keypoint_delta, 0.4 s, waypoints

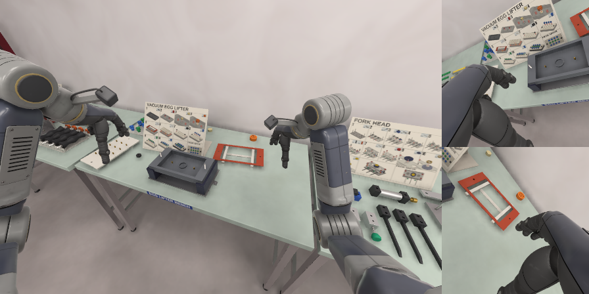R 196 367 434, 0 100 0, -7 0 100, 96, tips 15 -12 123, 21 106 124, 4 106 125, -13 107 122, -28 104 102. L -291 281 366, 0 100 0, 7 0 -100, 96, tips 15 12 123, 23 -106 124, 6 -106 125, -10 -40 66, -21 -39 60. Base. Head -4 38. Camera 695, 0 62 78, 100 0 0

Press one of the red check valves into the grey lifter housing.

R499501501500499499500500499 L499500501500501500500501500t500500500i500500500m500500500r500500500l500500499 B518534474
